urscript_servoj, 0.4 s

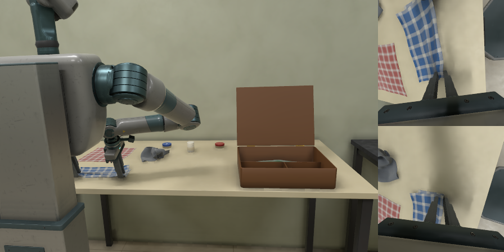R joints 65 21 -103 131 -142 96 22, 429 -35 23, 36 2 -93, -93 0 -36, 18. L joints 80 40 -124 140 -149 79 24, 427 188 23, 36 -1 -93, -93 -1 -36, 18. Torso joints 752. Base. Camera -785 -544 535, 96 14 -23, 13 -99 -4
servoj([1.1347, 0.3640, -1.8041, 2.2850, -2.4790, 1.6806, 0.3761]) # right
rq_move(218) # right
servoj([1.3922, 0.7059, -2.1641, 2.4476, -2.5932, 1.3792, 0.4175]) # left
rq_move(219) # left
set_torso([0.752])
set_base([0.000, 0.000, 0.0000])

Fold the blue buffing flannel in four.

servoj([1.2141, 0.3885, -1.6722, 2.2779, -2.1956, 1.6610, 0.3063]) # right
rq_move(208) # right
servoj([1.5574, 0.7242, -2.1090, 2.4366, -2.2460, 1.2872, 0.3013]) # left
rq_move(205) # left
set_base([0.000, 0.000, -0.0001])
